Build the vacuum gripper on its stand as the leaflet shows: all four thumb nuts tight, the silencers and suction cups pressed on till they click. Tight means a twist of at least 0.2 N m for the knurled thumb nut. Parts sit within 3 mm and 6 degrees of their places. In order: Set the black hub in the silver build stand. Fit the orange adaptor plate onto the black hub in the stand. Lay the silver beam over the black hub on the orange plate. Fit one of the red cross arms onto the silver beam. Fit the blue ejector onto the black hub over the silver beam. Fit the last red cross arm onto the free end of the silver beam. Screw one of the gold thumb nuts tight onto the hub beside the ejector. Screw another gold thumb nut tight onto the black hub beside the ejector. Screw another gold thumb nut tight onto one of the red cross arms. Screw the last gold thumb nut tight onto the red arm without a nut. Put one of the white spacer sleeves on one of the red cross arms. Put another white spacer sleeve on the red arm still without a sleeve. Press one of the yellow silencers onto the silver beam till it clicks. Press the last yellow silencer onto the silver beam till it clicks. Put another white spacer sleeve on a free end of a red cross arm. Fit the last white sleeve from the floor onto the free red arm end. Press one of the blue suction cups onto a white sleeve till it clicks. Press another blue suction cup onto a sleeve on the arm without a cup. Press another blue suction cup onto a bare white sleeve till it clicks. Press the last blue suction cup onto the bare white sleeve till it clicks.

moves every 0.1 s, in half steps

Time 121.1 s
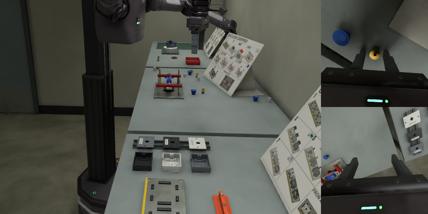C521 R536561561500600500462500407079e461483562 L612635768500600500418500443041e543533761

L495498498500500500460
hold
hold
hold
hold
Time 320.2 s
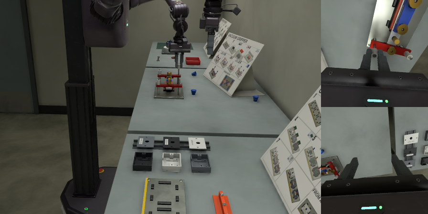C521 R548562560500600500487500401079e475483542 L528608685500600500401500486014e507511750

L498508500
L496508501
L498506502
L498502502
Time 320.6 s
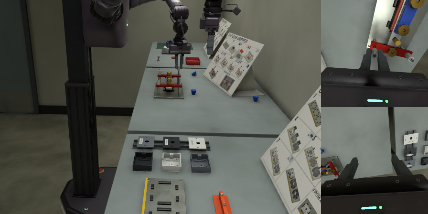C521 R548562560500600500487500401079e475483542 L528610684500600500401500486014e507512749

hold
hold
L498512500
L498524500
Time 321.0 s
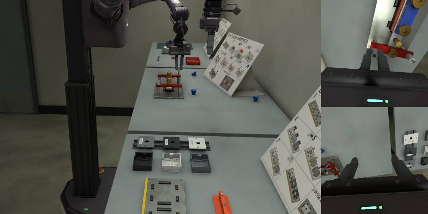C521 R548561560500600500487500401079e475483542 L528612684500600500401500486014e507512749

L498526502
L498520502
L498516500
L496512501500500500512
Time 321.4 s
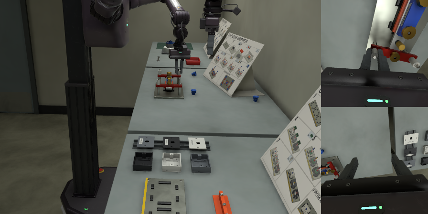C521 R548562560500600500487500401079e475483542 L528617684500600500401500486014e508515748

hold
L498502502
hold
hold
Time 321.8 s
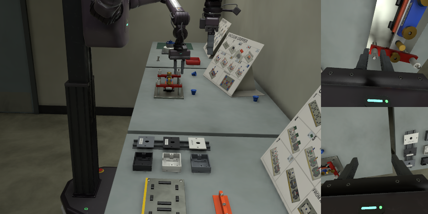C521 R548562560500600500487500401079e475483542 L528617685500600500401500486026e509515748

L498500500
hold
hold
hold
L498478502
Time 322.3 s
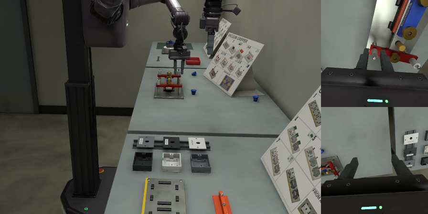C521 R548562560500600500487500401079e475483542 L527617684500600500401500486026e509516748

L498456502500496500500e493474504
L494436509502476502500e486464511
L490422519504456501504e480454510
L485416534509444502500e471434508
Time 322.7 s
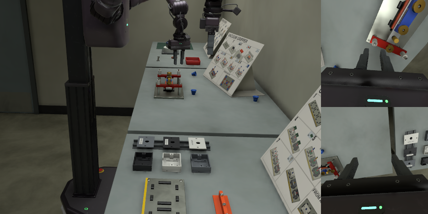C521 R548562560500600500487500401079e475483542 L526602687499600502407500464026e505508751

L479418547511438506507e463426508
L476428560512436510500e456434514
L476436569511434512503e451448521
L479434564509434512500e450452515
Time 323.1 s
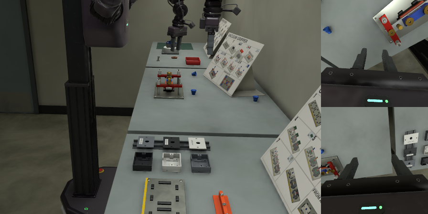C521 R548562559500600500487500401079e475483542 L522586700490599508436499424036e495494755

L483430553509436512500e452448504
L487424535506440511500e458448493
L491422516504446509503e465452489
L495434507504454507500e476462485
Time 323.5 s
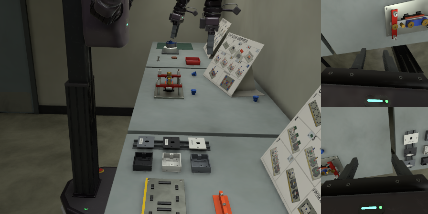C521 R548561560500600500487500401079e475483542 L520570707480598504475499403039e483483756

L497454503504462507500e484470483
L496476501501470506500e494486491
L498494500500476502500e502500500
L498500502500486500500
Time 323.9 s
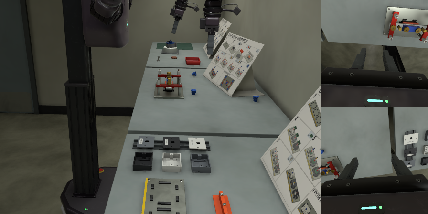C521 R548562560500600500487500401079e475483542 L520565707476597501496500400039e481479755

hold
hold
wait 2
L498500500
hold
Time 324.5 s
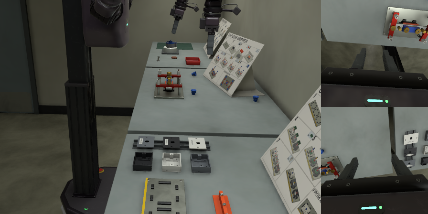C521 R548562560500600500487500401079e475483542 L520565707476597500497500400039e480480755

L498500498
hold
L496500501
hold
hold
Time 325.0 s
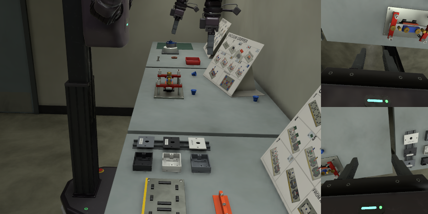C521 R548562560500600500487500401079e475483542 L519566707476597501497500400039e481480755

B498501500
B494504500
B487508500
B479512500
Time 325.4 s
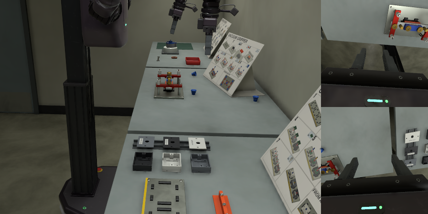C521 R545562561500600500487500401079e472483544 L516566708476597501497500400039e478480757

B471515500
B465519500
B460522500
B455525500
